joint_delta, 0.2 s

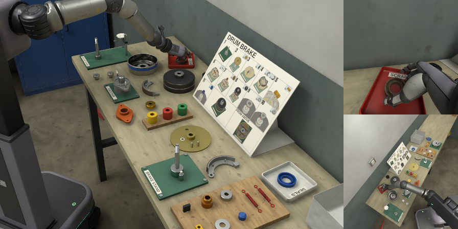R joints 103 35 0 64 38 18 15, 616 -484 37, 61 10 -79, 16 -99 0, 49, tips 12 -3 104, 13 81 105, 5 37 62, -8 34 55. Torso joints 834. Base. Camera -916 -1133 898, 74 34 -59, 42 -91 0

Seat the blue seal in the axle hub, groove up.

R621416373592687490442500t500500500i500500500m500500501r500500500 B500500500
